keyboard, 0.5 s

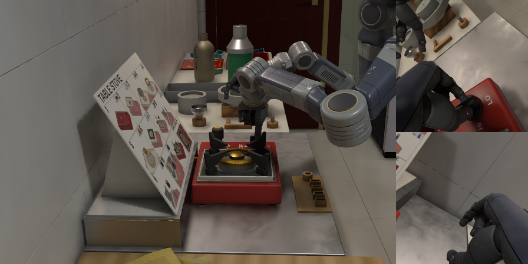R 99 453 1548, -48 88 -5, -87 -47 10, 26, tips 15 18 125, 15 75 125, 6 44 74, -10 41 66, -21 39 60. L 149 513 1389, -1 100 3, -7 3 -100, 0, tips 15 -36 124, 16 -57 126, 7 -45 63, -10 -43 56, -22 -42 50. Base. Camera 605, -1 34 94, 100 3 0

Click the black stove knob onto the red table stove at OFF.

L> r2 z6 thumb -4 30 10 index -5 -30 12
